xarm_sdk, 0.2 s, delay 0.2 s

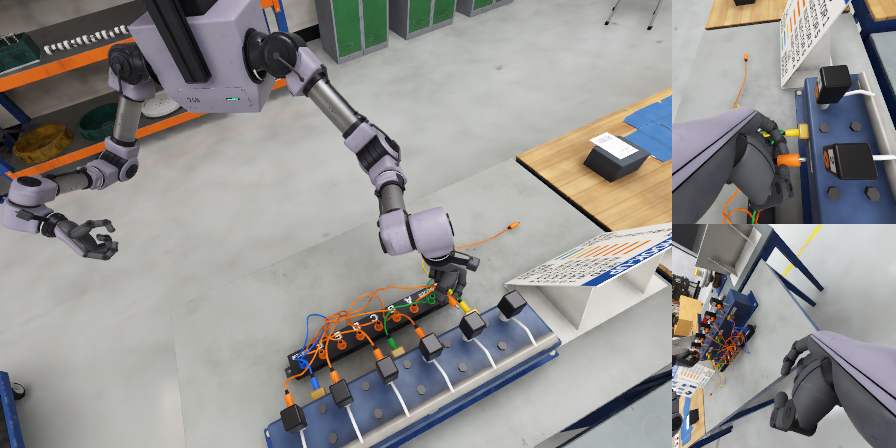R 455 -200 273, -48 86 -18, 67 23 -71, 12, tips 16 27 108, 23 65 109, 5 43 74, -11 40 66, -27 38 59. L 498 647 178, 57 -3 -82, 71 -48 52, 2, tips 13 -33 108, 22 -56 110, 5 -45 63, -12 -43 56, -28 -40 51. Base. Camera 823 543 893, -58 -21 -79, -17 98 -13
right.set_servo_cartesian([455.4, -200.5, 272.9, -104.0, -43.4, 39.1])
right.set_gripper_position(107)
right.move_thumb(15.6, 27.1, 108.4)
right.move_index(22.5, 65.0, 109.4)
right.move_middle(5.0, 43.3, 74.0)
right.move_ring(-11.3, 39.8, 66.3)
right.move_little(-27.1, 37.8, 59.5)
left.set_servo_cartesian([497.7, 647.1, 178.4, 147.6, -14.4, 65.2])
left.set_gripper_position(20)
left.move_thumb(13.2, -33.2, 108.2)
left.move_index(21.7, -56.4, 110.2)
left.move_middle(5.0, -44.7, 62.8)
left.move_ring(-11.8, -42.7, 55.7)
left.move_little(-27.8, -40.3, 50.9)
base.move(0.0, 0.0, 0.0)

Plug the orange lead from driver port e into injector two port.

right.set_servo_cartesian([455.4, -200.4, 272.9, -103.8, -43.4, 39.1])
right.set_gripper_position(109)
right.move_thumb(15.3, 26.6, 107.9)
right.move_index(22.6, 65.0, 109.4)
right.move_middle(5.0, 43.3, 74.1)
right.move_ring(-11.4, 39.9, 66.9)
right.move_little(-27.1, 37.8, 59.6)
left.set_servo_cartesian([500.1, 648.8, 178.1, 148.0, -13.8, 64.9])
left.set_gripper_position(0)
left.move_thumb(15.5, -39.4, 105.4)
left.move_index(21.7, -49.0, 106.4)
left.move_middle(5.0, -44.7, 62.7)
left.move_ring(-11.6, -42.2, 55.8)
left.move_little(-27.6, -40.4, 50.9)
